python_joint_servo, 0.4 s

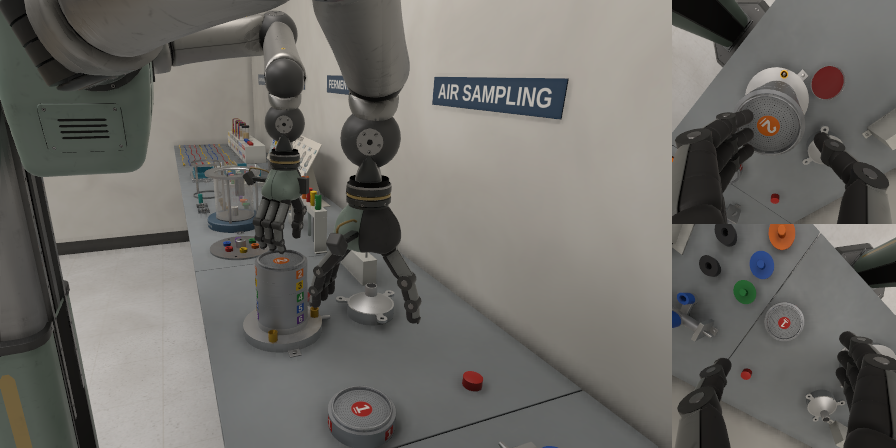R joints 112 62 -125 129 -71 -3 21, 397 -307 219, 1 -1 -100, -68 73 -1, 124, tips 0 -72 145, 23 70 147, 0 70 146, -23 70 147. L joints 100 12 -111 121 -68 0 58, 361 18 208, -2 -1 -100, 75 66 -2, 70, tips 0 44 145, 23 -43 147, 0 -43 147, -23 -43 147. Torso joints 855. Base. Camera 152 -817 527, 34 88 -32, 93 -36 2
right.servo_j([1.955, 1.078, -2.190, 2.251, -1.245, -0.046, 0.360])
right.gripper.move(0.124)
right.move_thumb(0.000, -0.072, 0.145)
right.move_index(0.023, 0.070, 0.147)
right.move_middle(0.000, 0.070, 0.146)
right.move_ring(-0.023, 0.070, 0.147)
left.servo_j([1.745, 0.217, -1.930, 2.119, -1.196, -0.001, 1.019])
left.gripper.move(0.070)
left.move_thumb(0.000, 0.044, 0.145)
left.move_index(0.023, -0.043, 0.147)
left.move_middle(0.000, -0.043, 0.147)
left.move_ring(-0.023, -0.043, 0.147)
torso.move(0.855)
base.move(0.000, 0.000, 0.000)

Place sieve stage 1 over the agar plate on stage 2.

right.servo_j([1.748, 1.055, -2.178, 2.189, -1.147, -0.197, 0.316])
right.gripper.move(0.123)
right.move_ring(-0.023, 0.069, 0.147)
left.servo_j([1.779, 0.365, -2.038, 2.135, -1.135, -0.017, 0.339])
left.gripper.move(0.100)
left.move_thumb(0.000, 0.060, 0.145)
left.move_index(0.023, -0.058, 0.147)
left.move_middle(0.000, -0.058, 0.147)
left.move_ring(-0.023, -0.059, 0.147)
